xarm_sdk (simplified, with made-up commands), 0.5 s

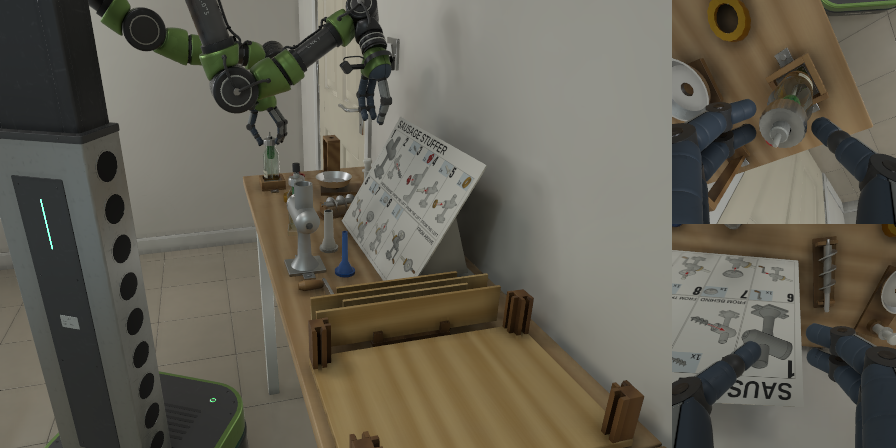R 241 -605 278, 0 0 -100, 77 63 0, 37, tips 0 -28 145, 12 26 147, -12 26 147. L 449 -249 148, -2 -17 -98, 12 98 -18, 46, tips 0 32 146, 12 -31 146, -12 -31 146. Base. Camera -1006 -848 545, 89 24 -40, 26 -97 -1
right.set_servo_cartesian([240.9, -604.6, 278.4, 179.8, -0.1, 129.3])
right.set_gripper_position(252)
right.move_thumb(0.0, -28.0, 145.2)
right.move_index(11.5, 26.5, 146.8)
right.move_middle(-11.5, 26.5, 146.8)
left.set_servo_cartesian([449.1, -248.7, 148.1, -169.9, -0.1, 173.1])
left.set_gripper_position(310)
left.move_thumb(0.0, 32.2, 145.8)
left.move_index(11.5, -31.1, 146.4)
left.move_middle(-11.5, -30.8, 146.5)
base.move(0.0, 0.0, 0.0)

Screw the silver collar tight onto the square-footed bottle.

right.set_gripper_position(254)
right.move_thumb(0.0, -27.6, 145.5)
right.move_index(11.5, 27.2, 146.8)
right.move_middle(-11.5, 27.2, 146.8)
left.set_servo_cartesian([447.9, -250.7, 148.6, -170.1, 0.2, 243.6])
left.set_gripper_position(311)
left.move_thumb(0.0, 31.8, 145.3)
left.move_index(11.5, -31.6, 146.4)
left.move_middle(-11.5, -30.4, 146.5)
